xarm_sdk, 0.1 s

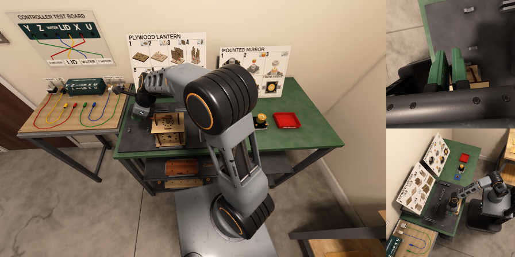R 480 301 190, 7 49 -87, 99 -14 0, 9. Camera 12 152 679, 59 -12 -80, -20 -98 0
arm.set_servo_cartesian([480.2, 300.9, 189.6, 179.9, -29.9, 81.8])
arm.set_gripper_position(79)

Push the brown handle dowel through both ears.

arm.set_servo_cartesian([478.8, 288.4, 189.2, 179.9, -29.8, 81.9])
arm.set_gripper_position(4)
